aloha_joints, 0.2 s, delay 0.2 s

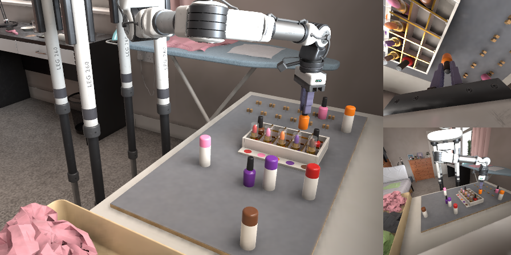R joints 14 99 -99 100 97 -79 26, 664 300 114, 0 1 -100, -85 53 0, 16. Torso joints 629. Base. Camera 1224 -638 540, -69 59 -43, 65 76 0
[0.242, 1.730, -1.736, 1.743, 1.698, -1.374, 0.458, 0.14, 0.629, 0.000, 0.000, 0.000]

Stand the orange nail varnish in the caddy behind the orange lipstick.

[0.384, 1.822, -1.623, 1.808, 1.802, -1.456, 0.388, 0.09, 0.629, 0.000, 0.000, 0.000]
